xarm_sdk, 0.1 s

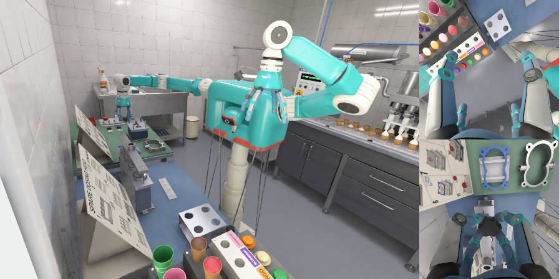R 462 -513 332, 1 1 -100, -48 88 1, 30, tips 0 -20 123, 21 0 123, 0 23 122, -21 0 123. L 390 322 571, 0 0 -100, 0 -100 0, 126, tips 0 73 123, 73 0 123, 0 -73 123, -73 0 123. Base. Camera 951 640 736, -67 -63 -39, -71 70 8
right.set_servo_cartesian([462.3, -512.6, 331.9, 179.7, 0.6, -151.2])
right.set_gripper_position(202)
right.move_thumb(0.0, -20.5, 122.8)
right.move_index(21.4, 0.0, 122.9)
right.move_middle(0.0, 22.9, 122.2)
right.move_ring(-21.5, 0.0, 122.7)
left.set_servo_cartesian([390.4, 322.0, 570.9, 180.0, 0.1, 0.0])
left.set_gripper_position(850)
left.move_thumb(0.0, 72.7, 123.1)
left.move_index(72.8, 0.0, 123.1)
left.move_middle(0.0, -72.8, 123.1)
left.move_ring(-72.8, 0.0, 123.1)
base.move(0.0, 0.0, 0.0)

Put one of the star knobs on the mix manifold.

right.set_servo_cartesian([471.8, -500.5, 332.5, 180.2, 0.6, -131.2])
right.set_gripper_position(104)
right.move_thumb(0.0, -8.3, 117.5)
right.move_index(2.4, -1.0, 113.8)
right.move_middle(-1.0, 5.2, 113.5)
right.move_ring(-1.6, -1.0, 112.8)
left.set_servo_cartesian([390.1, 322.1, 570.9, 180.0, 0.1, 0.0])
base.move(0.1, 0.0, 0.0)
